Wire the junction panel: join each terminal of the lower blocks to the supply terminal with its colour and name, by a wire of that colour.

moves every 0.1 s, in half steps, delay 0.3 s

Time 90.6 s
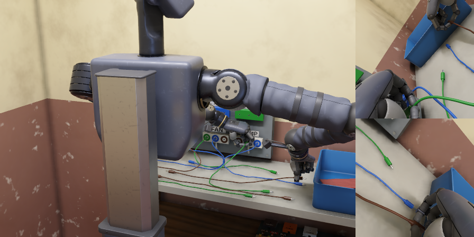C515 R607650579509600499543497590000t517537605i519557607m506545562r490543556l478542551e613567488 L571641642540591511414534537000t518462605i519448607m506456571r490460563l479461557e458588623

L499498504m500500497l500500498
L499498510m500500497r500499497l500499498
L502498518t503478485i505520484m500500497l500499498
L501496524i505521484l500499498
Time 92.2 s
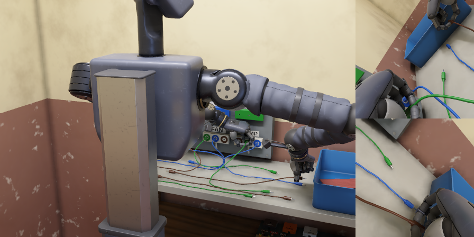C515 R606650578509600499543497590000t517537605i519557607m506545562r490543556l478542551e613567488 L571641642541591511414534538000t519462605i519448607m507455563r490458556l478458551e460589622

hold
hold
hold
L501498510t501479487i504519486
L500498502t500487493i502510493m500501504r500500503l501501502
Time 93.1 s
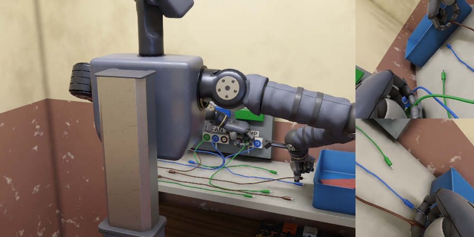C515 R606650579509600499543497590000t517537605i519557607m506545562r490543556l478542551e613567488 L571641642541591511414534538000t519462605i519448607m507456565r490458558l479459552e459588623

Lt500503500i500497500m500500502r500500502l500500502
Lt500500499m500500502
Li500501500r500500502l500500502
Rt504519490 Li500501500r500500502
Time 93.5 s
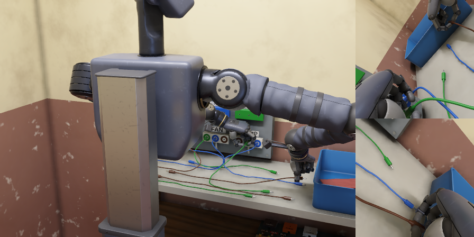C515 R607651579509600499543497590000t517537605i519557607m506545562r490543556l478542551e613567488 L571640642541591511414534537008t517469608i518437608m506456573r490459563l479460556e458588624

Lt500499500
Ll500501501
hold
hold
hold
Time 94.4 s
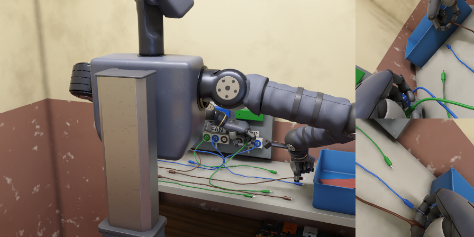C515 R607651579509600499543497590000t517537605i519556607m506545562r490543556l478542551e613567488 L570640642541591511414534537006t517468607i518437608m507457574r490460566l478461560e458587624

Li501505500
Lt500498500i501505500
Lt500500499i500501500
Lt501494496i501507496m500500499r500500499l501500499
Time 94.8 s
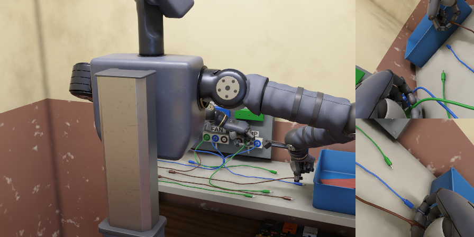C515 R607651579509600499543497590000t517537605i519556607m506545562r490543556l478542551e613567488 L570640642541591511414534537000t517464607i518443608m507457574r490460566l478461560e458587624

Lt502484490i503515490m500500497r500500497l501499498
Lt503477484i505521483l501499497
Lt503477484i505521483m500500497r500500497
Li505521484m500500497r500500497l501500498
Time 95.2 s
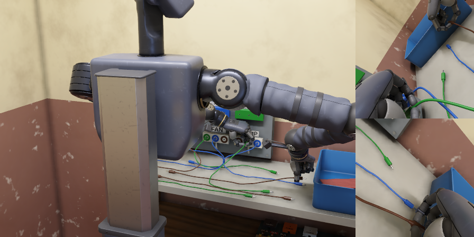C515 R607651579509600499543497590000t517537605i519556607m506545562r490543556l478542551e613567488 L570640642541591511414534537000t518463606i519447608m507457574r490460566l479461559e458587624

Lm500500497r500500497l500500498
Lm500500497r500500497l500500498
L501500504m500500497r500500497l500500498
L501500510i505521483m500500497l500499498
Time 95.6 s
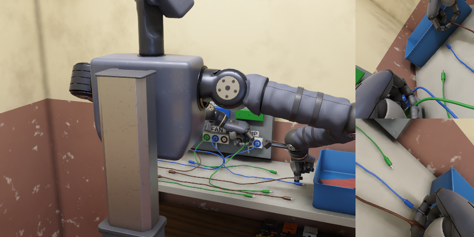C515 R607651579509600499543497590000t517537605i519556607m506545562r490543556l478542551e613567488 L570640642541591511414534537000t518461605i519448607m507456570r490460562l479460556e458588624

L502500518m500500497r500499497l500499498
L503498526
L502498534m500499498l500499498
L503498540t503478485m500499498r499499499
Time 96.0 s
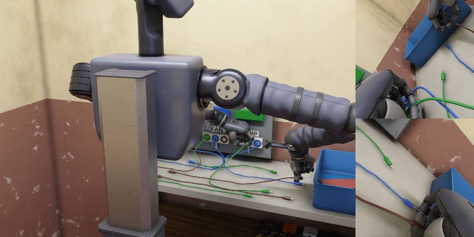C515 R606650578509600499543497590000t517537605i519556607m506545562r490543556l478542551e613567488 L570640642541591511414534538000t518461605i519448607m507456566r490460559l479460554e459588623

L504496544
L502496546
L501498542i505521484r500499499
R501504510 L502498530
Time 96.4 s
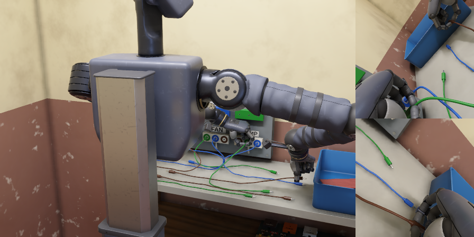C515 R606650577509600499543497590000t517537605i519556607m506545562r490543556l478542551e613567487 L571640643540591510414534539000t519462605i519448607m507455563r490458557l478459551e461588622

L501500520
L503500520
R502502504 L503500520
hold
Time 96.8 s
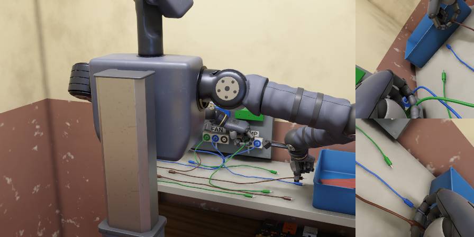C515 R606650578509600499543497590000t517537605i519556607m506545562r490543556l478542551e613567487 L571640643541591510414534539000t519462605i519448607m507455563r490458556l478459551e460588622

R502502502
hold
hold
hold
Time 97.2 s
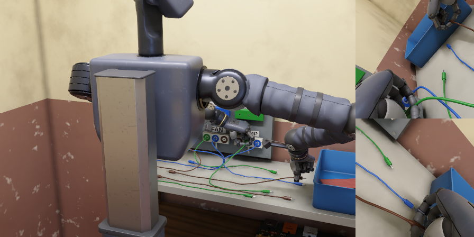C515 R606650578509600499543497590000t517537605i519556607m506545562r490543556l478542551e613567488 L571640642541591511414534538000t519462605i519448607m507455563r490457556l478459551e460588622

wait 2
L501500510t502478486i505520485
L500498500t501486492i503512491m500500502r500501502l500501501
L500498500t499499499i500498498m500501504r500502506l501502506
Lt499506502i499490500m499500507l501502505
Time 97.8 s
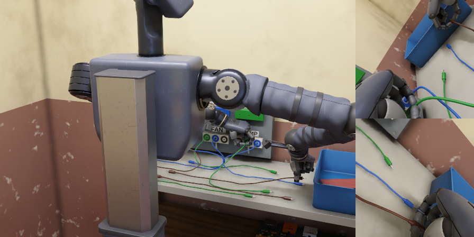C515 R606650578509600499543497590000t517537605i519556607m506545562r490543556l478542551e613567488 L571640642541591511414534538000t519462605i519448607m507455563r490457556l478459551e460588622

L496498501t498507503i498490501m499501506
L496496499t498507502i498491501r500500502l500500502
L496498499t499503500i499497501m500500502r500500502
Lt500500499m500500502r500500502l500500502
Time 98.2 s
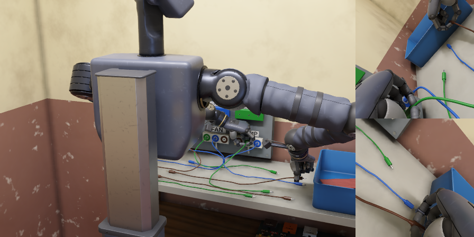C515 R607651579509600499543497590000t517537605i519556607m506545562r490543556l478542551e613567488 L571640642541591511414534537000t519462605i519446607m507456566r490459560l479460554e459588623

Li500501500m500500502r500500502l500500502
Rt504519490 Lm500500502r500500502
Lt500496500i500504500m500500502r500500502l500500502
Lt500496500i500505500
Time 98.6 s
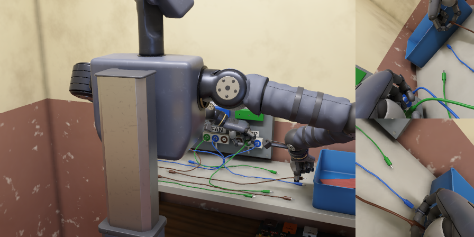C515 R607651579509600499543497590000t517537605i519556607m506545562r490543556l478542551e613567488 L570640642541591511414534537008t517469607i518436608m506457571r490459563l478461557e458588624

L500502500i501505500e500494502
Lt500498500i501505500l501500500
Li501505500
Lt500499500i500505500
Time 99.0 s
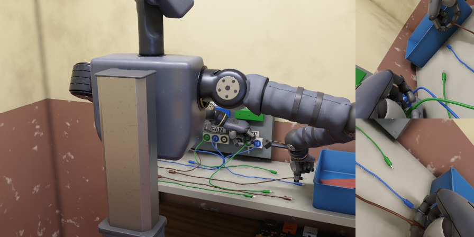C515 R607651578509600499543497590000t518536605i519556607m506545562r490543556l478542551e613567488 L570640642541591511414534537004t517467607i518438608m506457573r490460565l478461559e458588624

Lt500498500i500505500
Lt500497500i500501500
Lt501496497i501505496
Lt502486491i503514490m500500498r500500497l500500498
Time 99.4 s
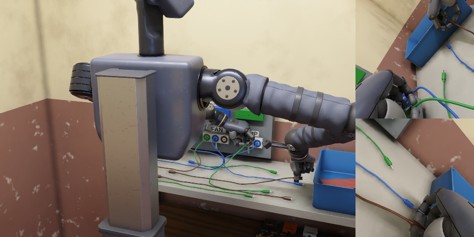C515 R607651578509600499543497590000t518536605i519556607m506545562r490543556l478542551e613567488 L570640642541591511414534537000t517464607i519445609m506457574r490459566l479461560e458587624

Lt503479485i505522484m500500497
Lt504477484i506523482m500500497r500500497l501500497
Li505521483m500500497r500500497l501500497
Li505521483m500500497
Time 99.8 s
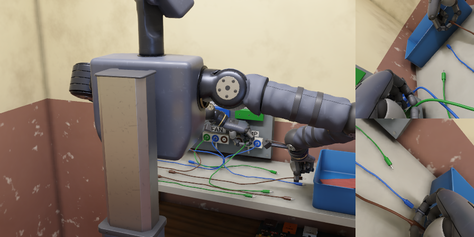C515 R607651579509600499543497590000t518536606i519556607m506545562r490543556l478542551e613567488 L570640642541591511414534537000t518462606i519446608m506457573r490459565l479461559e458587624

Lm500500497r500500497l500500498
Lm500500497r500500497l500500498
hold
L500500500m500500497r500499497l500499498
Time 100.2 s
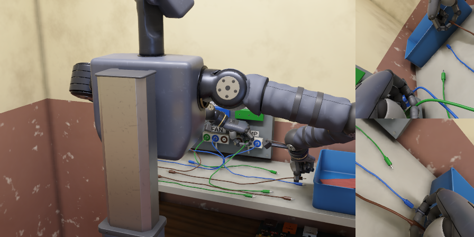C515 R607651579509600499543497590000t518536606i519556607m506545562r490543556l478542551e613567488 L570640642540591511414534537000t518462606i519448608m506457570r490460562l479461556e458587624

L500502502
L503502508
L504500516m500499498r499499499l500499498
L503498526
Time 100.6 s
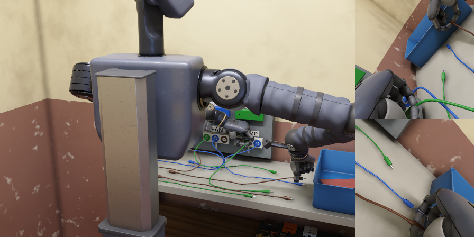C515 R607651579509600499543497590000t519536606i519556607m506545562r490543556l478542551e613567488 L570640642540591511414534537000t518462606i519448608m506457566r490460558l479460553e458587624

L502496534
L503496540t503477484m500499499r500499499l500499499
L503496542
L499494540
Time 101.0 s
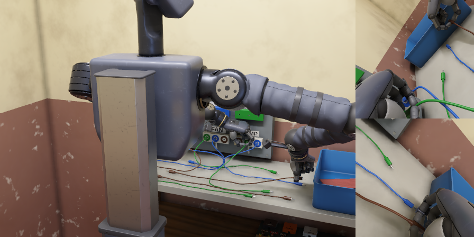C515 R606650578509600499543497590000t519536606i519556607m506545562r490543556l478542551e613567488 L571641642540591510414534538000t518461605i519448608m506456563r490458557l478459551e460588623

R499502506
L497496527
L498498512
R501502508 L497498510
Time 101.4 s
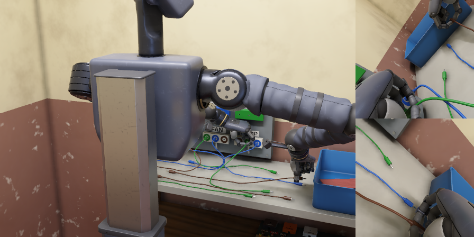C515 R606650578509600499543497590000t519536606i519556607m506545562r490543556l478542551e613567487 L572641644540591509414534539000t520461605i519448608m506455562r490458556l478458550e462588621

hold
R500500500 L500498512
hold
hold
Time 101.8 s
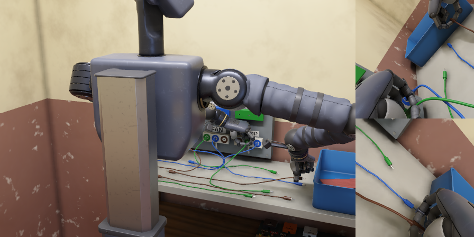C515 R606650578509600499543497590000t519536606i519556607m506545562r490543556l478542551e613567488 L571641644541591511414534538000t519461605i519448608m506455562r490457556l478458550e460588622

R493494511502494500500 L499498504t502478485r500499500
R489486522502488500500 L498498498t501484490i504515488m500501503r500500502l500501501
R482478533504480499500 L498498498t499497499i500500496m500502507r500502507l501501503
R475472541506474501500 L498496498t499507501i499490499m500501510r500502505l501502508
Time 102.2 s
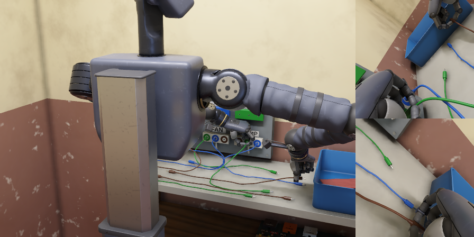C515 R606650578509600499543497590000t519536606i519556607m506545562r490543556l478542551e613567488 L571641643540591511414534538000t519461605i519448608m506455562r490457556l478458550e460588622

R472468546508470501500 L489480495500496500500t499509502i499488500m500500506r500502507l501502505
R472468546508470501500 L479464493498492502500t500510502i499489500m500500502r500501505e459464529
R473472542506472501500 L466466486497486504500t500505500i499496501m500500502l500500502e450446539
R475476538506476501500 L459470481496478502500t500501499m500500503l500500502e449420543
